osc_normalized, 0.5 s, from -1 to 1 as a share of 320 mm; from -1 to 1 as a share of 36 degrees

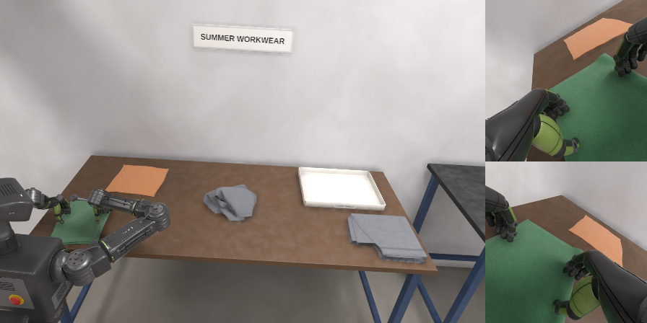R 480 -69 35, 1 18 -98, 99 16 4, 51, tips 15 14 124, 21 80 125, 4 80 125, -13 81 122, -28 82 110. L 460 90 30, 4 -17 -98, -100 -9 -3, 51, tips 15 -14 124, 21 -79 125, 4 -80 125, -13 -80 121, -28 -82 109. Base. Camera -759 -790 1154, 85 5 -52, 8 -100 5

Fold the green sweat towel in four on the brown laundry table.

[-0.004, 0.004, -0.043, 0.000, 0.000, 0.000, -0.06, 0.000, 0.000, 0.000, 0.000, 0.000, 0.000, 0.000, 0.000, 0.000, 0.000, 0.000, 0.000, 0.000, 0.000, 0.000, 0.004, -0.006, -0.041, 0.000, 0.000, 0.000, -0.07, 0.000, 0.000, 0.000, 0.000, 0.000, 0.000, 0.000, 0.000, 0.000, 0.000, 0.000, 0.000, 0.000, 0.000, 0.000, 0.000, 0.000, 0.000]
